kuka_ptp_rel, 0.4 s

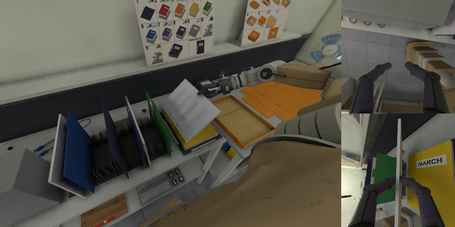R joints 114 95 -131 87 -26 44 -142, 407 -479 210, 60 64 -48, -9 -54 -84, 1, tips 0 -9 144, 0 8 145. L joints 162 47 -146 110 -81 40 -137, 318 409 347, 0 0 -100, 0 -100 0, 30, tips 0 24 146, 0 -23 147. Torso joints 542. Base. Head -37 46. Camera 82 -49 607, 56 -41 -72, -60 -80 0

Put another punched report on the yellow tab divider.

R: PTP_REL {A1 -8.12, A2 -6.27, A3 -10.31, A4 -10.48, A5 24.37, A6 8.77, A7 12.12}
R: GRIP(0.0)
R: SET_index({index_x 0.0, index_y -1.0, index_z -1.1})
L: PTP_REL {A1 0.27, A2 -0.22, A3 -0.02, A4 -0.28, A5 -0.26, A6 0.36, A7 -0.32}
L: GRIP(30.3)
SET_torso({t1 -2.4})
